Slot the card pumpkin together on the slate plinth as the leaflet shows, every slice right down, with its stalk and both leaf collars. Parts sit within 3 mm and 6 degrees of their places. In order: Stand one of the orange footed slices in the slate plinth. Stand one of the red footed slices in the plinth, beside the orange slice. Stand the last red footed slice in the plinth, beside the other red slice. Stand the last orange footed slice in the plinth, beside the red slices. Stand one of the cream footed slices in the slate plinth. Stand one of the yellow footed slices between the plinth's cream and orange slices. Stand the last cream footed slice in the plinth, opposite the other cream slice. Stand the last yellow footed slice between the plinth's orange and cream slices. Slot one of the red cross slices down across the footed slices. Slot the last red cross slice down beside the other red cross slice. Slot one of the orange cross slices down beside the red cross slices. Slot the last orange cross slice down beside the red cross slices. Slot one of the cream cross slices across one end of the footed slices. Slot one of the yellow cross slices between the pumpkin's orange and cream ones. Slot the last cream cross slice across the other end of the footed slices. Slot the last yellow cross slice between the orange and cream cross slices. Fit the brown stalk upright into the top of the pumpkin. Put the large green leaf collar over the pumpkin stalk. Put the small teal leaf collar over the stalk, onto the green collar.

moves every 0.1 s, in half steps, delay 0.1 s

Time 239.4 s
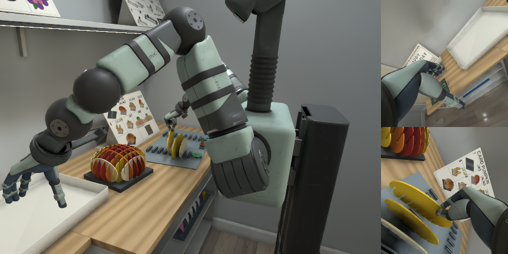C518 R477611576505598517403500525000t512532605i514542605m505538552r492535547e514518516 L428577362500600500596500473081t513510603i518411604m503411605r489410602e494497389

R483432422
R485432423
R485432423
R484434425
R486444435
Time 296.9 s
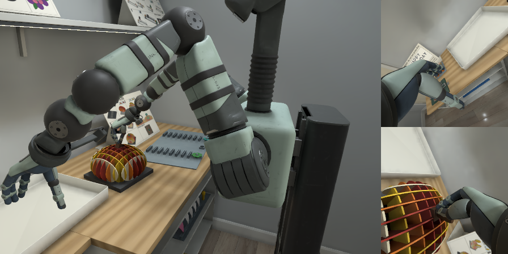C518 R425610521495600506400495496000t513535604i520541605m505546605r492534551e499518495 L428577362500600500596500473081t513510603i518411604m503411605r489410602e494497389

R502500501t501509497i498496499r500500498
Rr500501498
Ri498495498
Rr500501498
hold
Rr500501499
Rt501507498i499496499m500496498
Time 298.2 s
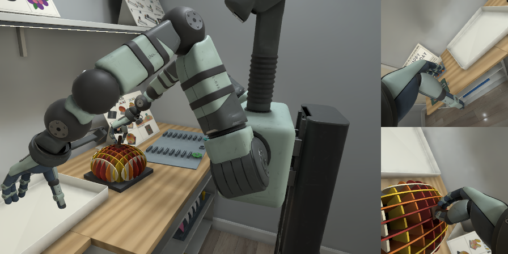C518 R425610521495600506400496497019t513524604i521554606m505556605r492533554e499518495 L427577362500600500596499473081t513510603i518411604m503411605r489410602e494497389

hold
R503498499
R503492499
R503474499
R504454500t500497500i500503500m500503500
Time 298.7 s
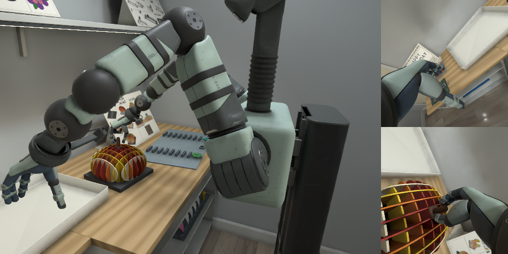C518 R425609521495600506400495496025t513521604i520558605m505558605r492534556e499518495 L427577362500600500596499473081t513510603i518411604m503411605r489410602e494497389

R512438504500498500500t500493500i500506500m500507500
R525440512498494499500t500490500i500509500m500510500
R556462532498486499500t500489500i500511500m500511500
R582486550498478499500t500489500i500511500m500511500
R594500558498474499500t500491500i500508500m500508500
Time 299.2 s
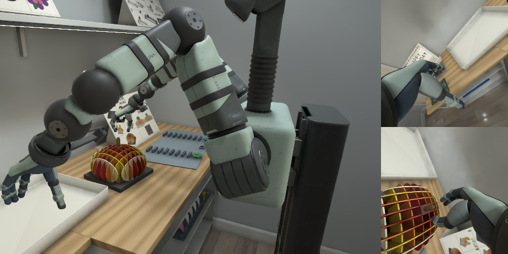C518 R432597526495600506401496490047t513510604i520569605m506569605r492534556e509510499 L427577361500600500596500473081t513510603i518411604m503411605r489410602e494497389

R596504559496474498500
R594506558496476498500
R593510555498476499500
R591518554499474497500
R591528554499476497500
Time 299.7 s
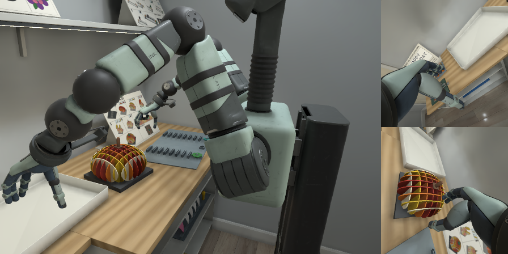C518 R455598540495600502405496469060t513503604i520575605m506575605r492534556e518510511 L428577362500600500596500473081t513510603i518411604m503411605r489410602e494497389

R588538553499478497500
R586546552499478497500
R582548550499476497500
R583550548499476497500
R583548548499478497500
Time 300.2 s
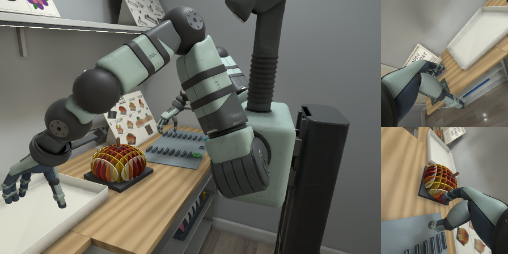C518 R480610555497600500415498447060t513503604i520575605m506575605r492534556e528522529 L428577362500600500596500473081t513510603i518411604m503411605r489410602e494497389

R583548548499478497500
R583548548499478497500
R583550548499478497500
R582550547498478499500
R574554544501480498500
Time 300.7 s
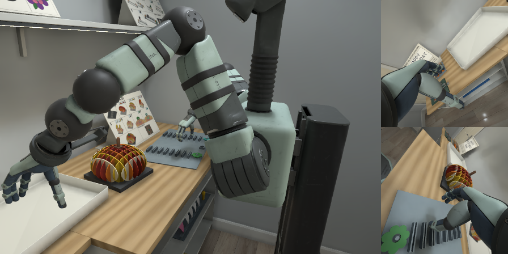C518 R502624569500600498428499431060t513503604i520575605m506575605r492534556e541541542 L428577362500600500596500473081t513510603i518411604m503411605r489410602e494497389

R559562534501486498500
R539562521501490498500
R521554511
R508538502
R502518496
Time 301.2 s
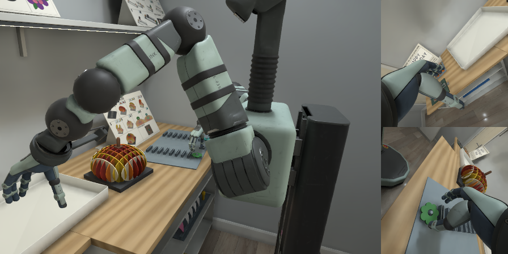C518 R513639576501600498435499424060t513503604i520575605m506575605r492534556e548557546 L428577362500600499596500473081t513510603i518411604m503411605r489410602e494497389

hold
R501498498
hold
hold
R502498496
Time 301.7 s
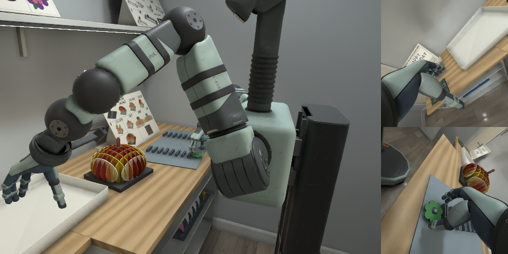C518 R513641576501600498435499424060t513503604i520575605m506575605r492534556e548558546 L428577362500600499596500473081t513510603i518411604m503411605r489410602e494497389

hold
R501506494
R503516490t500502500i500499500m500499500
R504522491m500498500
R503522495
R502516496
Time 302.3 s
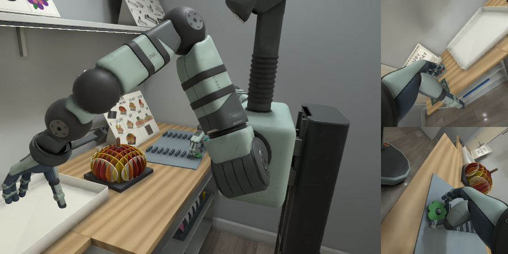C518 R513645575501600498435499424057t513504604i520574605m506574605r492534556e548560546 L428577362500600500596500473081t513510603i518411604m503411605r489410602e494497389

hold
hold
Rt500502500i500498500m500499500
Rt500505500i500495500m500496500
Rt500506500i500494500m500495500
Rt500506500i500494500m500495500
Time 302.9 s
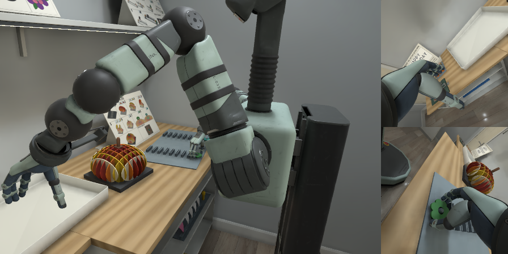C518 R513646575501600498435499424051t513507604i520570605m505571605r492534556e548561546 L428577362500600500596500473081t513510603i518411604m503411605r489410602e494497389

Rt499500500i500494500m500500499
Rt500504500i499499500m500499499
Rt500509500i499498500m500497499r500500498
Rt501512500i499498500m500495500
Ri500496500r500500497
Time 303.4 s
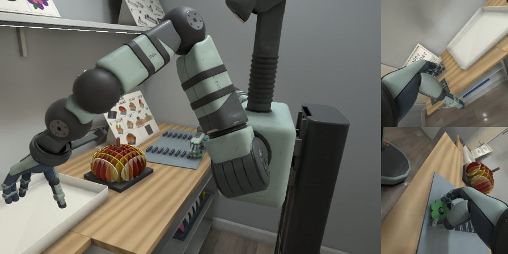C518 R513646575501600498435499424048t513509605i520569605m505571605r492534554e548561546 L428577362500600500596500473081t513510603i518411604m503411605r489410602e494497389

Rt501509500
Rr500500498
Rt501509499r500500498
hold
Rr500500498
hold
Rr500500498
R503496495
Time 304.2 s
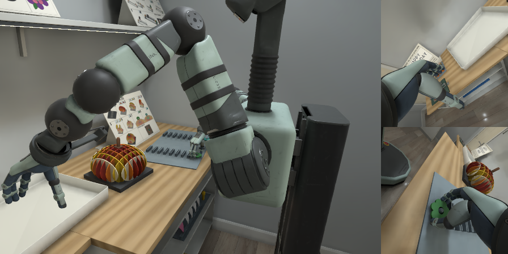C518 R513646575501600498435499424048t513509604i520569605m505571605r492534550e548561546 L428577362500600499596500473081t513510603i518411604m503411605r489410602e494497389

Rr500501498
R500496496
hold
hold
R502494496r499501499
R502490496
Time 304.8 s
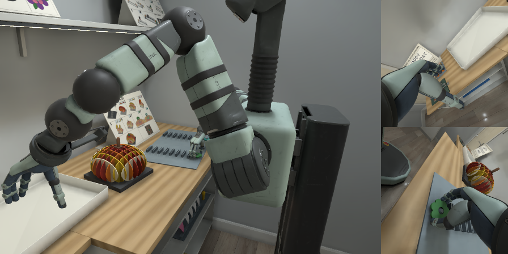C518 R513646575501600498435499424048t513509604i520569605m505571605r492535548e548560546 L428577362500600499596499473081t513510603i518411604m503411605r489410602e494497389

R502482496
R501474498
R502462496
R502454496
R502454496
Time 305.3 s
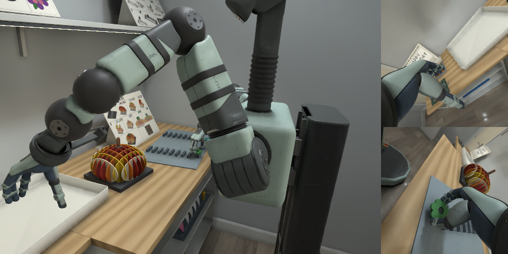C518 R513640575501600499435499424048t513509604i520569605m505571605r491536547e547557546 L428577362500600499596500473081t513510603i518411604m503411605r489410602e494497389

R502462496
R502476496
hold
R502498496
hold
R498496495
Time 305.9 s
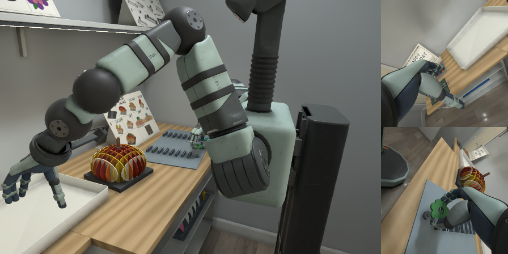C518 R513633575501600498435499424048t513509604i520569605m505571605r491536547e547552545 L428577362500600500596499473081t513510603i518411604m503411605r489410602e494497389

R483486485500502500500
R463474475500504500500
R443460463500504500500
R427452453500506500500
R421446447500508500500
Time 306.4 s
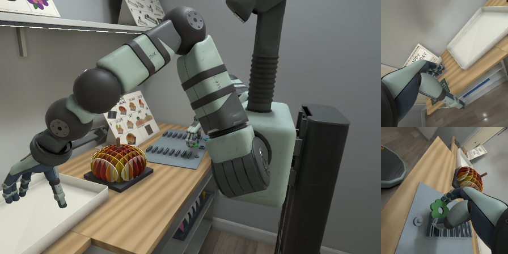C518 R504628569501600498433499426048t513509604i520569605m505571605r491536547e538542542 L428577362500600499596500473081t513510603i518411604m503411605r489410602e494497389

R419444447500508500500
R419444447500508500500
R417446447500508500500
R417446447499508502500
R418446448499506502500
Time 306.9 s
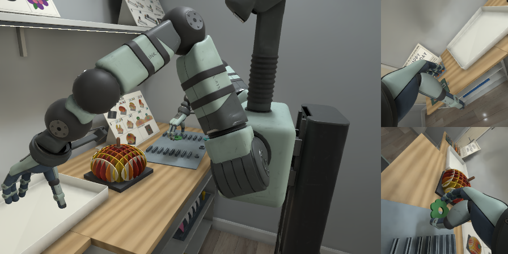C518 R482614556501600498428500431048t513509604i520569605m505571605r491536547e526527531 L428577362500600499596500473081t513510603i518411604m503411605r489410602e494497389

R417446447500506500500
R415450447500508500500
R414458444500508500500
R412466443499508502500
R410476444499508502500
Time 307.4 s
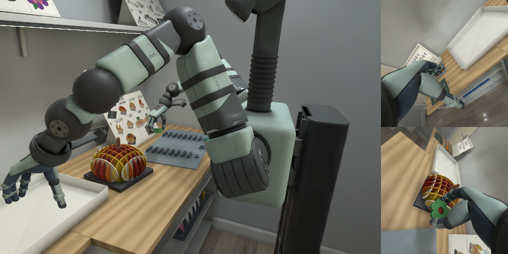C518 R459602542501600498423500436048t513509604i520569605m505571605r491536547e517521522 L428577362500600499596500473081t513510603i518411604m503411605r489410602e494497389

R408484443500510500500
R407488440500510500500
R407490440499508502500
R412494443501508503500
R422502450502508501500
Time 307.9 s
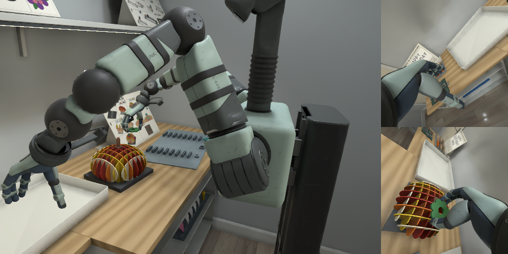C518 R434598527500600497418499442048t513509604i520569605m505571605r491536547e506524514 L427577362500600500596499473081t513510603i518411604m503411605r489410602e494497389

R448516465
R475526483499502502500
R494520495
hold
hold
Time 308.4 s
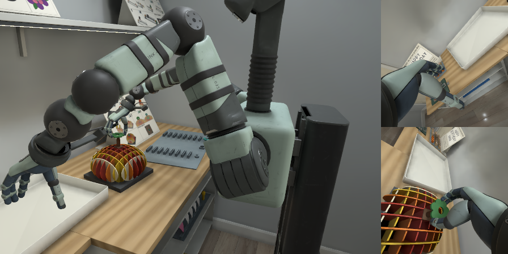C518 R424603521500600498416499445048t513509604i520569605m505571605r491536547e501529512 L427577362500600500596499473081t513510603i518411604m503411605r489410602e495497389

hold
R504506497503500499500
R506518496
R506526496
R505530498
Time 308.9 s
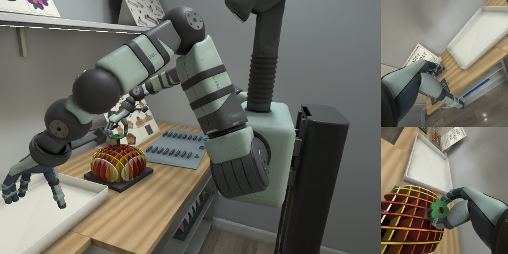C518 R424605521500600499416500445048t513509604i520569605m505571605r491536547e500529511 L428577362500600500596500473081t513510603i518411604m503411605r489410602e494497389

R503532499
R503530499
R503524499
R503522499t499509500r500501500
hold
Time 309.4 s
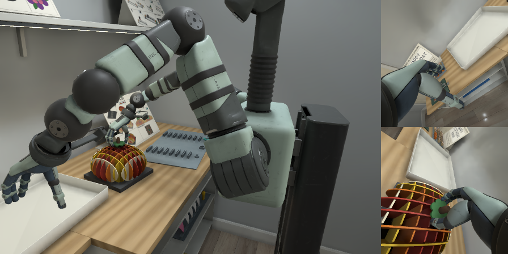C518 R424613521500600499416500445048t513509604i520569605m505571605r491536547e498533512 L427577362500600500596499473081t513510603i518411604m503411605r489410602e494497389

R504502497
hold
hold
Rt501507499i499497500m500496499
R501496498t500502500i500499500m500499500
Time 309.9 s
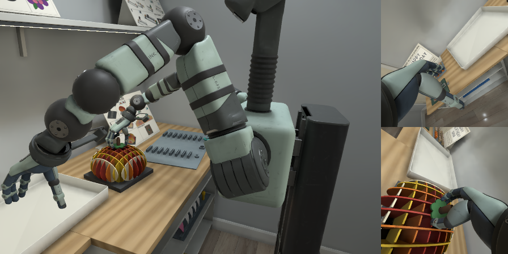C518 R425614521500600499416500445048t512509605i520569605m505571605r491537547e498533512 L428577362500600500596500473081t513510603i518411604m503411605r489410602e494497389

Rt500499500i500501500m500501500
hold
R503498499i500501500m500501500
Rt500499500i500501500m500501500
Rt500497500i500503500m500503500
hold
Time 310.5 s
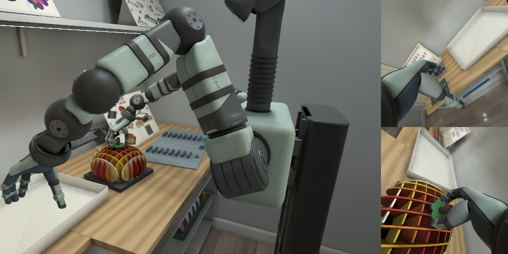C518 R424614521500600499416500445052t512507605i520570605m506572605r491537547e498533512 L428577362500600500596500473081t513510603i518411604m503411605r489410602e494497389

R503500499t500499500i500503500r500499502
R504500500t501500500r500498505
Rt501500500r501498505
Rr501498505
Rr500499504
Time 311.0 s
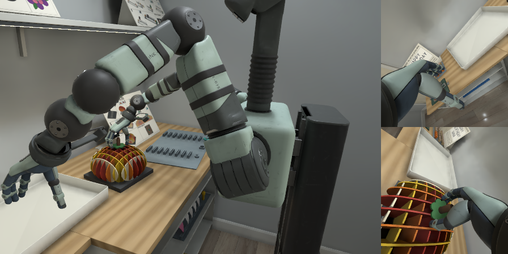C518 R425614521500600499416500445057t512505605i520574605m506575605r491534552e498534512 L428577362500600500596499473081t513510603i518411604m503411605r489410602e494497389

Rm500499500
R501486498t500502500i500497500m500497500r500500502
R503466499t500503500i500495500m500495500
R503440499t500503500
R504420497t500500499i499500500m500499500
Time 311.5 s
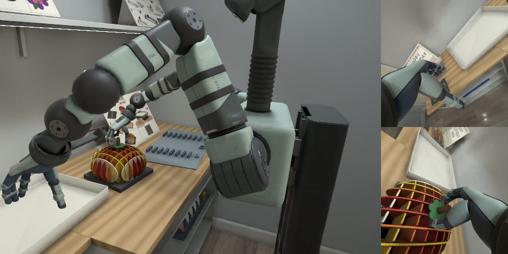C518 R424611521500600499416500445053t513506605i520571605m506572605r492534555e499532512 L427577362500600500596499473081t513510603i518411604m503411605r489410602e494497389

R504418497t500504500i499498500m500498500r500500499
R504434497t500500499i500499500m500499500r500501500
R501458498t500501500i500499500r500501500
Rt500501500r500500501
R503496499t500501500
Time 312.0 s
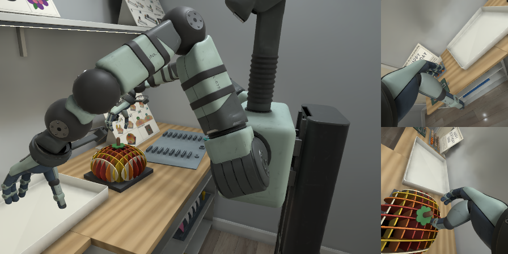C518 R425594521500600499416499445048t513509604i520569605m505569605r492534555e503524511 L428577362500600500596500473081t513510603i518411604m503411605r489410602e494497389

Rr500499500
hold
B500497500
B500489500
B500478500
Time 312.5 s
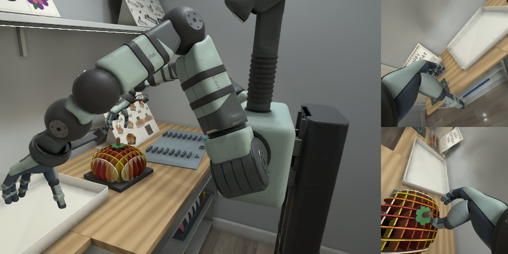C518 R425594522500600499416500445047t513510604i520569605m505569605r492533556e504524512 L428578362500600500596500473081t513510603i518411604m503411605r489410602e495497391

B500467500
B500457500
B500448500
B500443500
B500440500
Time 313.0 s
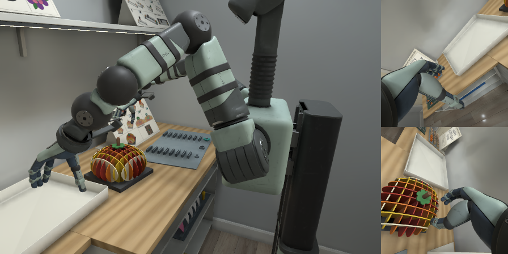C518 R431594542500600499416500445047t513510604i520569605m505569605r492533556e510524535 L433577383500600500596500473081t513510603i518411604m503411605r489410602e501497413

B499439500
B499441500
B500446500
B500453499
B500461500
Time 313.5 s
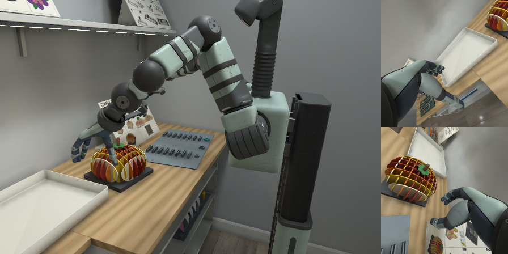C518 R439594573500600498416499445047t513510604i520569605m505569605r492533556e518524563 L442577413500600499596500473081t513510603i518411604m503411605r489410602e509497442

B500471500
R500496491 B500482500
hold
hold
hold
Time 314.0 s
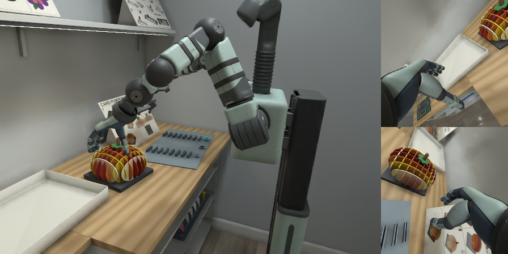C518 R442594583500600498416499445047t513510604i520569605m505569605r492533556e520524571 L445577424500600499596500473081t513510603i518411604m503411605r489410602e511497449

hold
hold
R525508517500498500500
R548518528500496500500
R570526539500494500500
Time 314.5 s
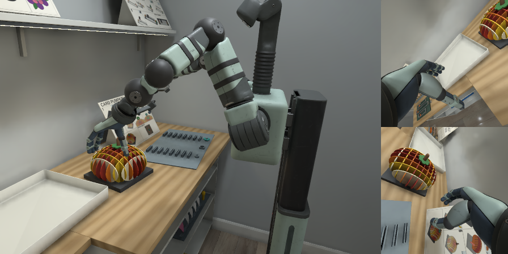C518 R445595584501600499417500444047t513510604i520569605m505569605r492533556e522523573 L444577423500600499596499473081t513510603i518411604m503411605r489410602e511497450

R583532548500492500500
R591536554500492500500
R592536557500492500500
R592536557500492500500
R591538554500490500500
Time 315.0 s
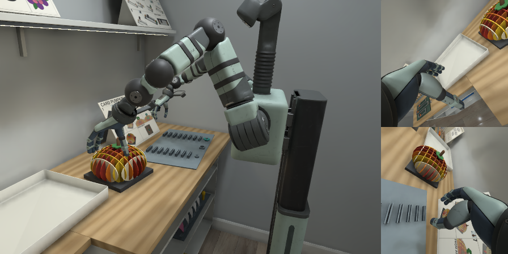C518 R466604598500600499421499439047t513510604i520569605m505569605r492533556e530523581 L445577423500600500596500473081t513510603i518411604m503411605r489410602e511497450

R591538554501490498500
R593536555501492498500 L502500496
R593536555500492500500
R593538555500492500500
R591538554501492498500
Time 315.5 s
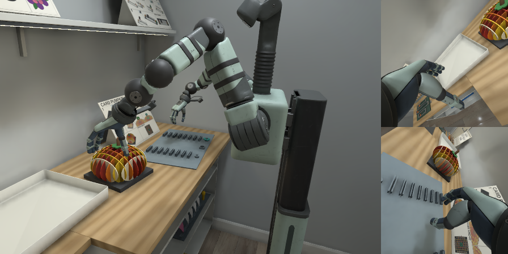C518 R491614613500600499426499433047t513510604i520569605m505569605r492533556e540530592 L445577423500600500596500473081t513510603i518411604m503411605r489410602e511497450

R590536556501492498500
R590536556500492500500
R591536554500492500500
R591536554500492500500
R588540553501492498500
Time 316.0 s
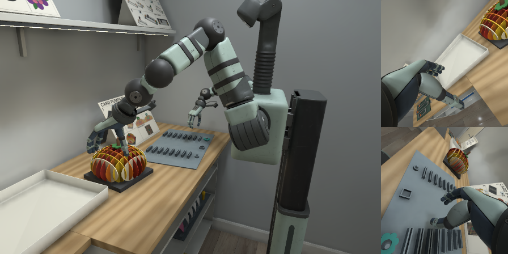C518 R512624627501600499431500428047t513510604i520569605m505569605r492533556e551540601 L445577423500600500596500473081t513510603i518411604m503411605r489410602e511497450

R574550544501492498500
R554558531
R531556518502498501500
R513544504
R504524497
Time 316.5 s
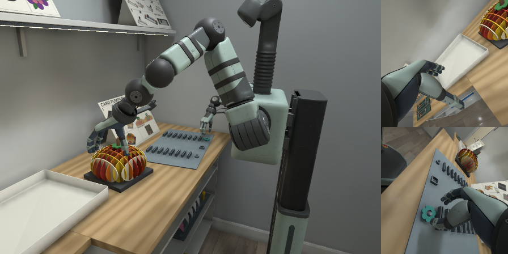C518 R529637638501600498435500424047t513510604i520569605m505569605r492533556e565558607 L445577423500600499596500473081t513510603i518411604m503411605r489410602e511497449

hold
hold
hold
hold
hold
R498496495
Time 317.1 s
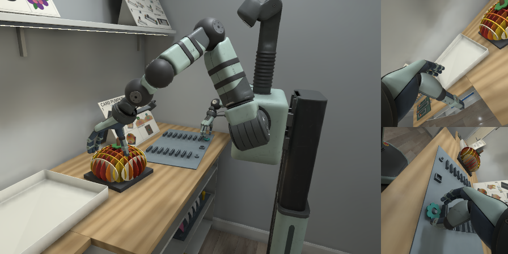C518 R529641638501600499435500424047t513510604i520569605m505569605r492533556e565560607 L445577423500600500596500473081t513510603i518411604m503411605r489410602e511497449

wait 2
R500498496
hold
R502500496
R506508496
R512516495501500498500t500502500i500498500m500498500
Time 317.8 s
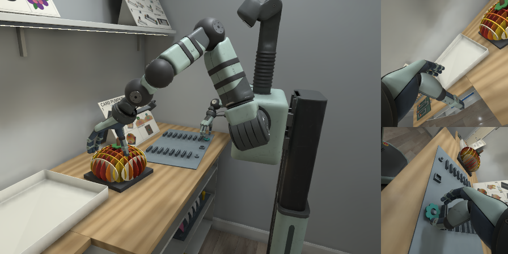C518 R529641638501600499435500424047t513510604i520569605m505569605r492533556e564560607 L445577423500600500596500473081t513510603i518411604m503411605r489410602e511497449

R509522496t500504500
R504522497t500502500i500499500
R502512496
R502502496
hold
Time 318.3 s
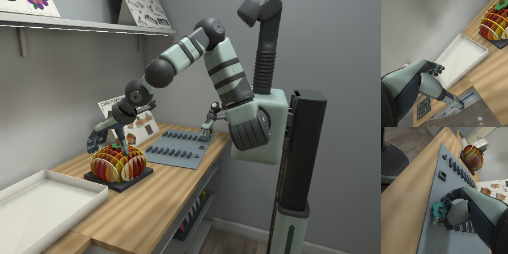C518 R530646638502600499435501424043t513512604i520567605m505568606r492533556e565562607 L445577423500600499596499473081t513510603i518411604m503411605r489410602e511497449

Rt500501500i500498500m500498500
Rt500504500i500495500m500495500
Rm500495500
Rt500504500i500495500m500494500
Rt500499500i500495500m500500499
Rt500501500i500499500m500498499
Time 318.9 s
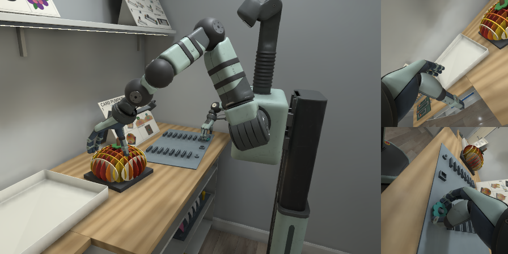C518 R530646638502600499435501424037t513513604i520562606m505563606r492533556e565562607 L445577423500600500596500473081t513510603i518411604m503411605r489410602e511497449

Rt500507499i500499499m500497499r500500499
Rr500500497
Rt500506500i500499500
Ri500498500m500496499
Rt500506499i500497500r500500498
